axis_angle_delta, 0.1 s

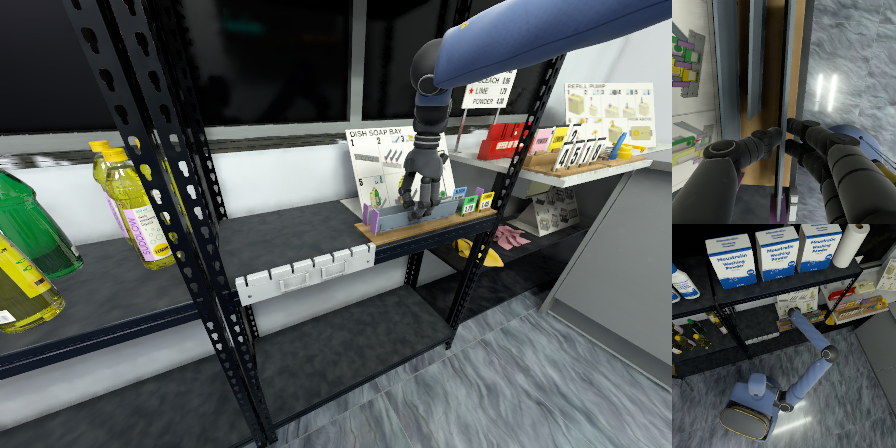R 758 -52 70, 0 0 -100, -79 -62 0, 0, tips 0 -12 176, 15 9 178, -15 9 178. Base. Head 14 29. Camera 144 19 348, 85 22 -48, 25 -97 0

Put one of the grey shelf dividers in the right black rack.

position: -0.1 0.1 4.0; rotation: -0.97 0.15 -0.21 0.1; thumb: 0.0 2.2 -1.2; index: 0.0 -1.8 -0.9; middle: 0.0 -1.8 -0.9
base: 0.0 0.0 0.0
